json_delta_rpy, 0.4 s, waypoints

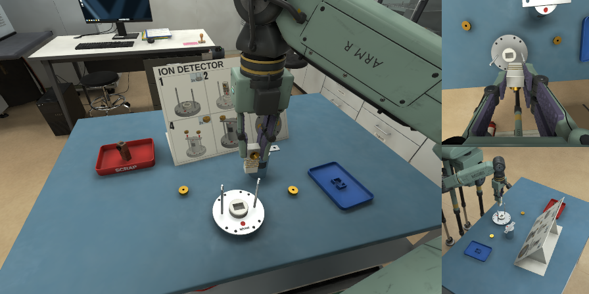R 544 -121 222, 0 -1 -100, -1 -100 1, 25. Base. Head -9 40. Camera 240 -12 489, 76 -11 -64, -15 -99 0

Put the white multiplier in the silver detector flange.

{"arm": {"position": {"x": -3.4, "y": 18.7, "z": -19.1}, "rotation": {"roll": 0.6, "pitch": 0.3, "yaw": 4.6}, "grip": 0.12}, "base": {"forward": -0.1, "left": -0.1, "turn_left": 0.0}, "head": {"pan": 0.1, "tilt": 0.0}}
